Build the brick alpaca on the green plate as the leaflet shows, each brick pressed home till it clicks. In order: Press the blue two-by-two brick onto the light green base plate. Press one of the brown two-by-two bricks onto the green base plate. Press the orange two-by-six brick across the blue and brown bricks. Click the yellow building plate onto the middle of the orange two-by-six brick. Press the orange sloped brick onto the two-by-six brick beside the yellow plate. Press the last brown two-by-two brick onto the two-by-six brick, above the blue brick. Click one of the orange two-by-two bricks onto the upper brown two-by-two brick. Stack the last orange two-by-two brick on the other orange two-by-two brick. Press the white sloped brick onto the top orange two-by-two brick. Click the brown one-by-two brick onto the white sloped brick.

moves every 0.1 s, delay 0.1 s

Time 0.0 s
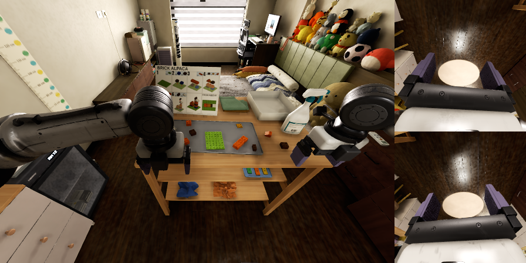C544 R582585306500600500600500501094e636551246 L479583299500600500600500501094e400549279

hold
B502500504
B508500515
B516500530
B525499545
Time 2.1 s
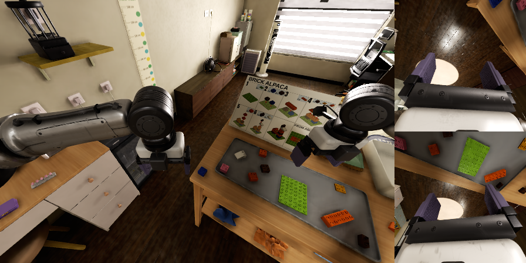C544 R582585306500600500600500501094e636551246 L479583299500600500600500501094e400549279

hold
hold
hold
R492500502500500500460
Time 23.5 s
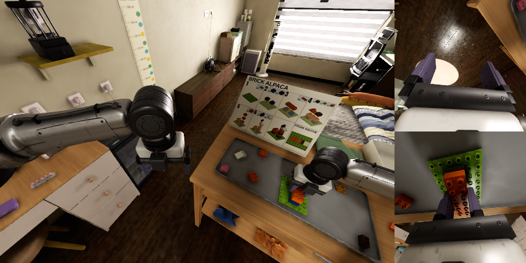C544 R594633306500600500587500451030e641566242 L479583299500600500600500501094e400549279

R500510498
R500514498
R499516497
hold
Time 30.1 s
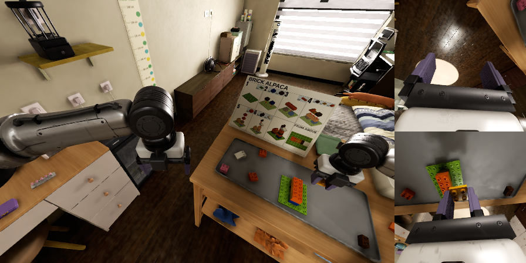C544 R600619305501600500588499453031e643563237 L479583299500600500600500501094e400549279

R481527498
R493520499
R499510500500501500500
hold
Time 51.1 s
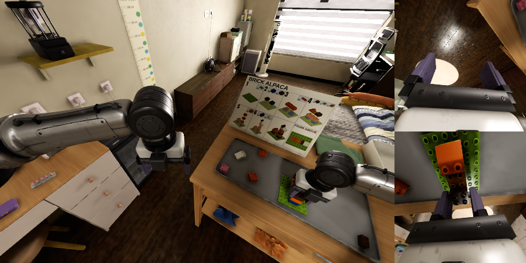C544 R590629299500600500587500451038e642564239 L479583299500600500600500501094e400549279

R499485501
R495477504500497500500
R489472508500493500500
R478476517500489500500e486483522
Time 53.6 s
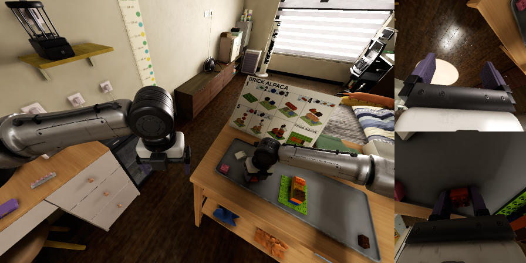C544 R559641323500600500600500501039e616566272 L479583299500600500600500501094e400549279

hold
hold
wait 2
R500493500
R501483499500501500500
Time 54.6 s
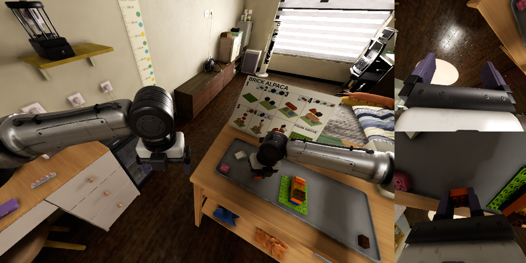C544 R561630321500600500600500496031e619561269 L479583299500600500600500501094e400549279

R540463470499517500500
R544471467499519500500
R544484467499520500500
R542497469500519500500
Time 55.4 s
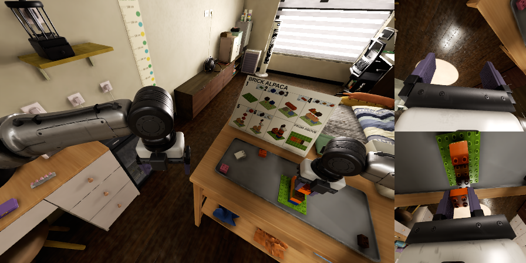C544 R590619300500600500587500451031e643562238 L479583299500600500600500501094e400549279

R501509500500500500500
hold
hold
hold
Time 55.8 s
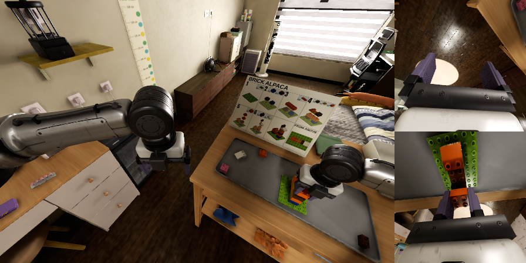C544 R591622300500600500587500451031e642562238 L479583299500600500600500501094e400549279

R499502500
R500504500
R500504500
R500505500
R499508499
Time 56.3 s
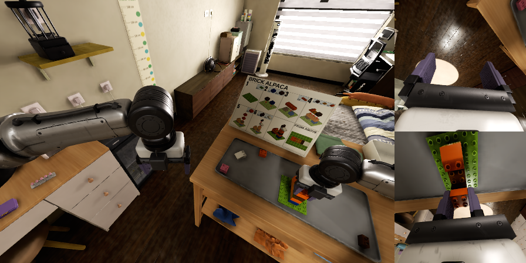C544 R591624300500600500587500451031e642563238 L479583299500600500600500501094e400549279

R499512498
R499511498
hold
R500506499
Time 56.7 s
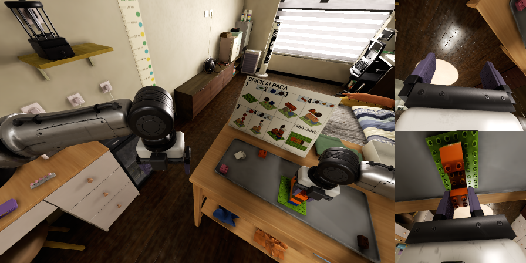C544 R590625299500600500587500451031e642563238 L479583299500600500600500501094e400549279

R500501500
hold
R500500500
hold
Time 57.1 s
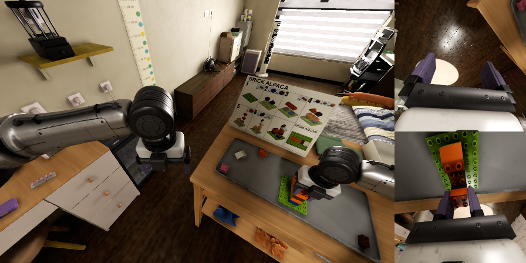C544 R591624300500600500587500451031e642563238 L479583299500600500600500501094e400549279

hold
R500500500500500500510
R500500500500500500508
hold
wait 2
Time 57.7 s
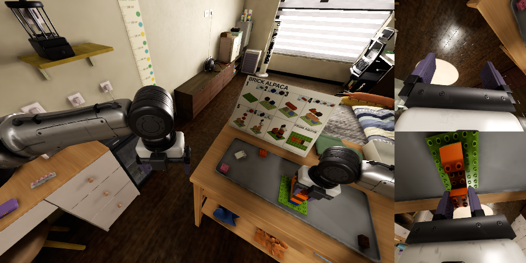C544 R591625300500600500587500451037e642563238 L479583299500600500600500501094e400549279

hold
R500496500500501500507
R500489500
R499480504500500500500
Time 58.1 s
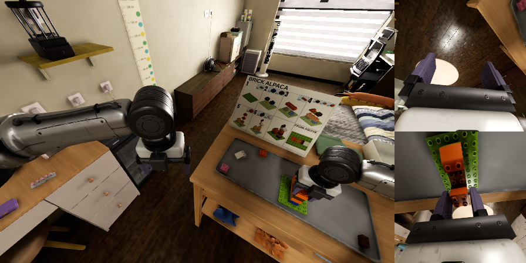C544 R591624300500600500587500450039e642563238 L479583299500600500600500501094e400549279

R498472511500499500500
R495472525500498500500e489483517
R492479541500498500500
R490490553500498500500
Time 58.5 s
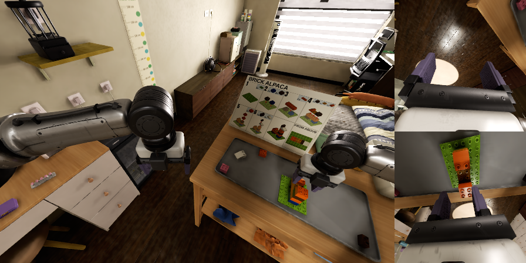C544 R589613309500600500588500452046e638557245 L479583299500600500600500501094e400549279

R489501559500497500500
R488510560500497500500e465498546
R488518559500497500500e461504547
R489524557e460511544
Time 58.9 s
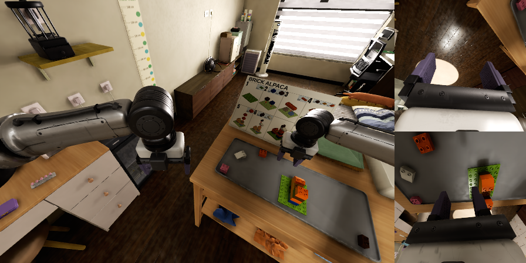C544 R584615333500600499589500455046e624556263 L479583299500600500600500501094e400549279

R490529554501498500500e460517540
R491532546501498500500
R493532534501498500500
R496529521
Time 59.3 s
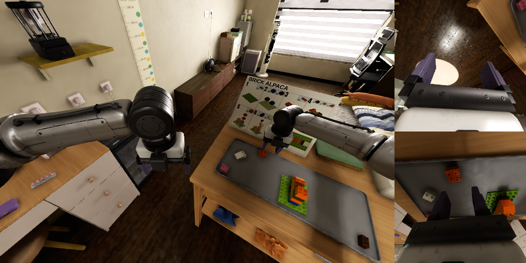C544 R580627352499600499591500458046e609564277 L479583299500600500600500501094e400549279

R499522510
R501514503
hold
hold
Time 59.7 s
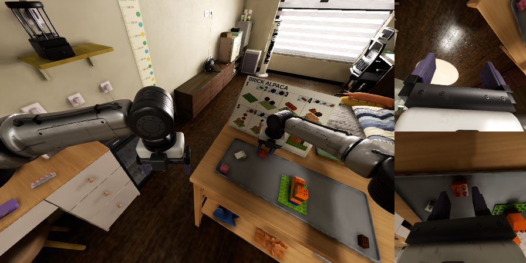C544 R580634354500600500591500458046e606568279 L479583299500600500600500501094e400549279

R500500500
hold
R500503500
R501508500499499499500
R501512500
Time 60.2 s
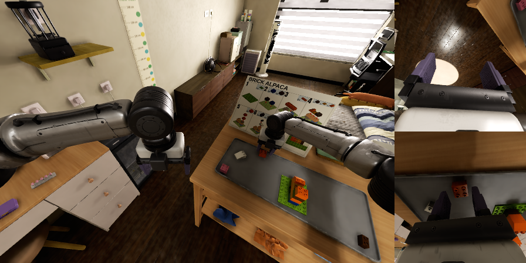C544 R580635354500600500591500458046e606569280 L479583299500600500600500501094e400549279

R500513500
R500511500500500500473
R500506500
R500502500
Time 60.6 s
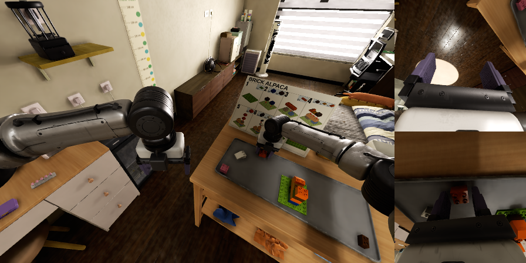C544 R580639354501600499591499459046e605571280 L479583299500600500600500501094e400549279

hold
hold
hold
hold
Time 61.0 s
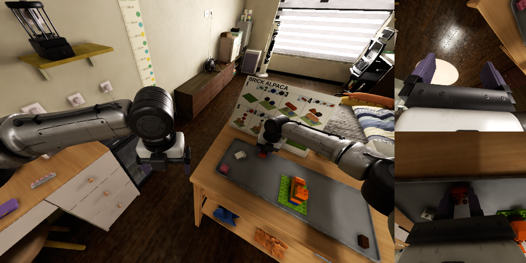C544 R580639354501600499591499459030e605571280 L479583299500600500600500501094e400549279

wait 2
R500492500
R501483498
R502469493e510480492
R503460485500501500500e517474486
R505454473500502500500e526470478
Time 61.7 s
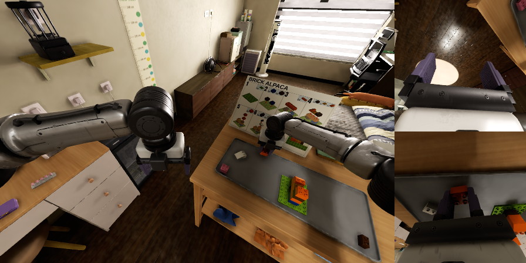C544 R580633353501600500591499459030e607568279 L479583299500600500600500501094e400549279

R507455461e533472470
R510459451499502501500e538476462
R511466444499503501500e539483458
R511473440499503500500e539490454
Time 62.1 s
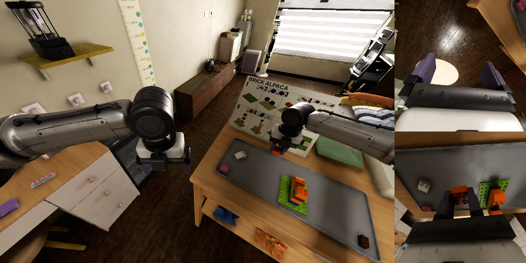C544 R584613336500600500590500456030e624554262 L479583299500600500600500501094e400549279

R511481438499503500500e537497453
R511492437499503500500e534504453
R511502440499503500500e530510455
R509515453499502500500e522513465
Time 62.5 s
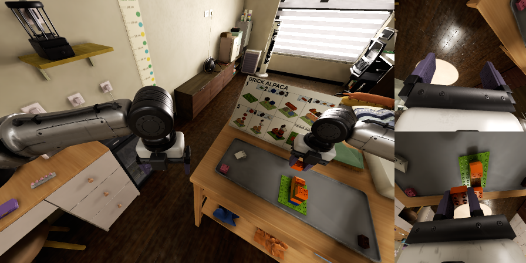C544 R588606314500600500588500453030e635554248 L479583299500600500600500501094e400549279

R506524468499502501500
R503524484
R501519494
R500510499
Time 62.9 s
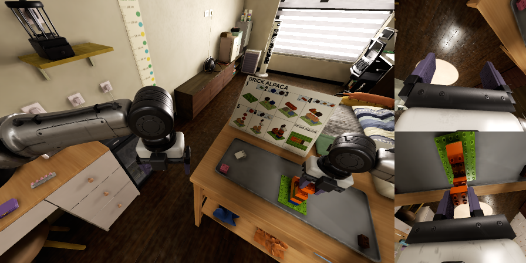C544 R590614299500600500587500450030e642560237 L479583299500600500600500501094e400549279

hold
hold
R500502500
R500503501
R500504501
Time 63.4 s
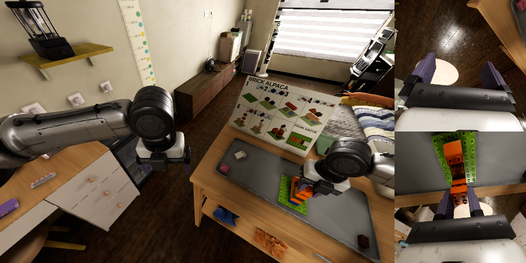C544 R590617299500600499587500450030e642560237 L479583299500600500600500501094e400549279

R500505500
R500509499
R500514498
R500515497
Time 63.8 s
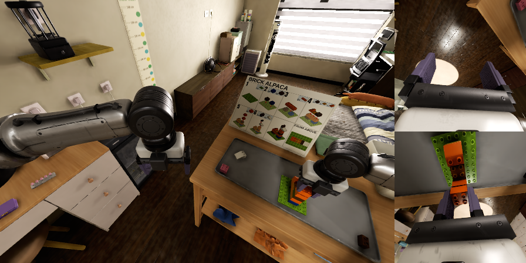C544 R590617300500600500587500450030e642561238 L479583299500600500600500501094e400549279

R500514497
R500510498
R500505499
hold
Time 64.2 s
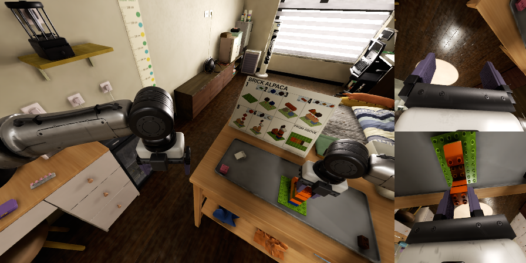C544 R590617299500600500587500450030e642561237 L479583299500600500600500501094e400549279

R500504499
hold
hold
R500500499
R501497499
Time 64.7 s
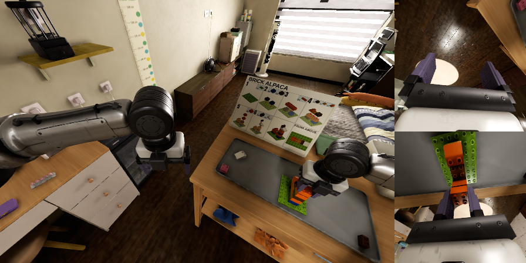C544 R590617300500600500587500450030e642561237 L479583299500600500600500501094e400549279

R501496500
hold
hold
hold
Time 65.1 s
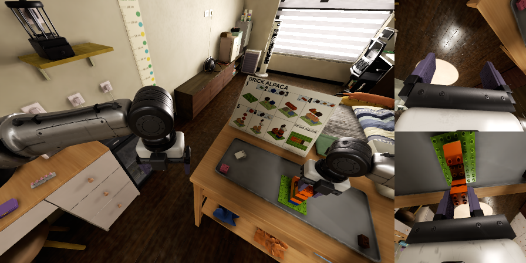C544 R591616300500600499587500450030e642561237 L479583299500600500600500501094e400549279

R499502500
R499503500
R500504500
R500505500
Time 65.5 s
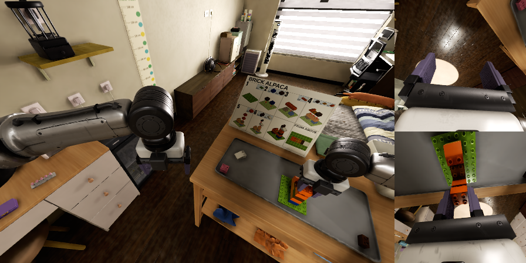C544 R590617300500600499587500450030e642561237 L479583299500600500600500501094e400549279

R500509499
R499513498
R499512498
hold
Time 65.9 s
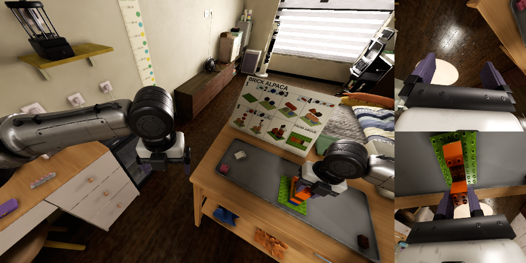C544 R590618299500600500587500450030e642562237 L479583299500600500600500501094e400549279

R500506498
R500501499
hold
R500500500
